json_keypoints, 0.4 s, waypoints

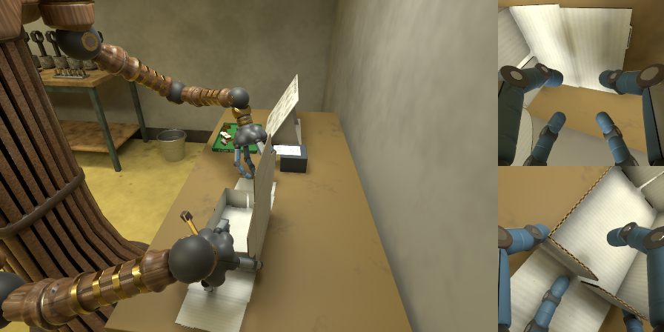R 648 -129 41, -6 64 -77, 100 0 -8, 160, tips 0 -69 180, 60 0 179, 0 111 177, -39 0 177. L 689 248 77, 36 -39 -85, -54 65 -53, 74, tips 0 47 179, 46 0 179, 0 -47 179, -46 0 179. Base. Camera 831 -591 659, -18 82 -55, 98 21 -1
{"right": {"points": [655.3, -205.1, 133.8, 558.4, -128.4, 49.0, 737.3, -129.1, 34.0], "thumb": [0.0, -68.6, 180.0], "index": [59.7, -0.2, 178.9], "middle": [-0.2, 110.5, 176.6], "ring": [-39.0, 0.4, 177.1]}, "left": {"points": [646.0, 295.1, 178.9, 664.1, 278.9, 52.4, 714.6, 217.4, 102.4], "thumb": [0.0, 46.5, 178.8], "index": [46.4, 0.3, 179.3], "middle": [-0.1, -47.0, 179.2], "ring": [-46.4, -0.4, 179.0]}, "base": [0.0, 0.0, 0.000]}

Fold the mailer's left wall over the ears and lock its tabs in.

{"right": {"points": [655.0, -204.0, 124.7, 565.5, -124.7, 41.9, 729.4, -125.8, 27.2], "thumb": [0.0, -58.6, 178.9], "index": [59.8, -0.2, 178.8], "middle": [-0.2, 96.8, 180.9], "ring": [-53.9, -0.1, 181.0]}, "left": {"points": [644.5, 335.8, 161.7, 663.8, 312.3, 36.5, 712.5, 253.0, 90.2], "thumb": [0.0, 46.3, 179.0], "index": [46.5, 0.3, 179.3], "middle": [-0.1, -47.1, 179.1], "ring": [-46.6, -0.4, 179.0]}, "base": [0.0, -0.2, 0.001]}
